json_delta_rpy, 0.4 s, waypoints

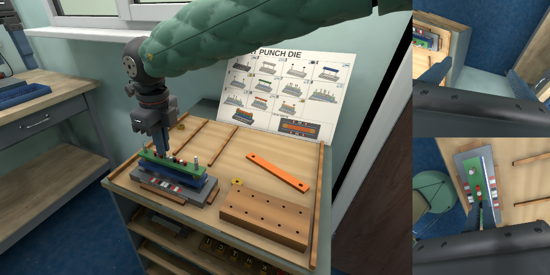R 648 90 122, 0 0 -100, 100 -9 0, 7. L 589 404 324, 0 0 -100, 0 100 0, 110. Base. Camera 309 -170 431, 76 32 -56, 37 -93 -3

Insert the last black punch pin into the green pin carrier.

{"right": {"position": {"x": 0.3, "y": -0.1, "z": -8.9}, "rotation": {"roll": 0.2, "pitch": 0.1, "yaw": 0.0}, "grip": 0.00}, "left": {"position": {"x": 0.1, "y": -0.5, "z": 0.1}, "rotation": {"roll": 0.1, "pitch": -0.1, "yaw": 0.0}}, "base": {"forward": 0.0, "left": 0.7, "turn_left": 0.0}}
